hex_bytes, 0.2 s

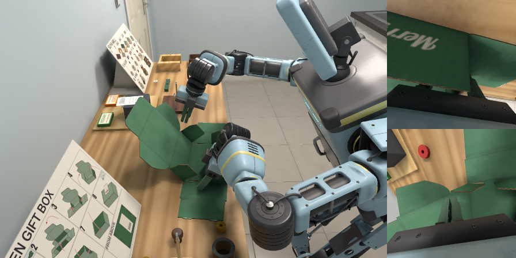R -57 610 985, -33 94 3, 94 33 -11, 4. L 1 711 760, -49 87 6, -13 0 -99, 59. Base. Camera 729, -2 56 83, 100 4 0

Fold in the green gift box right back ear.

8177DE80D800800800EFE800800800800800800759800800800
